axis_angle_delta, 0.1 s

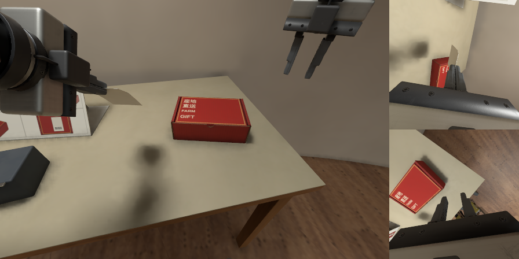R 421 -299 250, 0 0 -100, -68 -74 0, 32. L 408 115 249, 75 -18 -64, 62 -15 77, 0. Base. Head -10 42. Camera 122 -14 380, 73 -13 -67, -17 -99 0

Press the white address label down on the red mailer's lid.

right position: 2.8 1.0 -0.5; rotation: 0.00 0.00 -1.00 12.3; gripper: 2.9
left position: 1.9 -4.9 -1.1; rotation: -0.54 -0.55 -0.64 0.2
base: 0.0 0.0 0.0
